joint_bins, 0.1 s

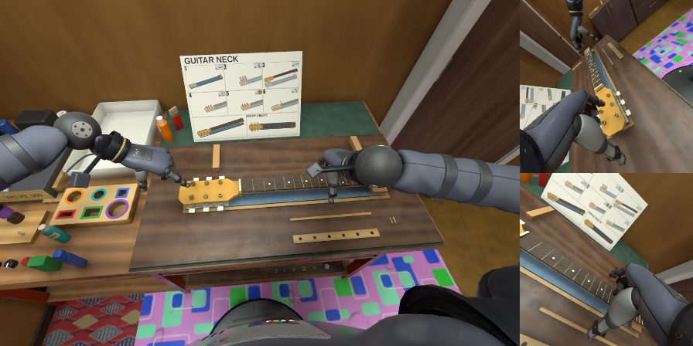R joints 50 68 -70 137 32 -77 76, 427 -239 995, 0 1 -100, 100 -8 0, 73, tips 15 -13 123, 15 106 123, 6 44 74, -10 40 66, -22 39 59. L joints 75 56 -88 100 111 -58 -59, 477 184 993, 1 0 -100, 4 100 0, 69, tips 16 11 123, 16 -101 125, 6 -43 74, -10 -41 65, -21 -40 59. Torso joints 789. Base. Head -9 54. Camera 122 -11 1492, 58 -9 -81, -16 -99 0

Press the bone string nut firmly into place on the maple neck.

128 128 128 128 128 128 128 192 128 128 128 128 128 128 128 128 128 128 128 128 128 128 128 127 139 127 138 118 138 148 184 128 128 128 128 128 128 128 128 128 128 128 128 128 128 128 128 128 128 128 128 128
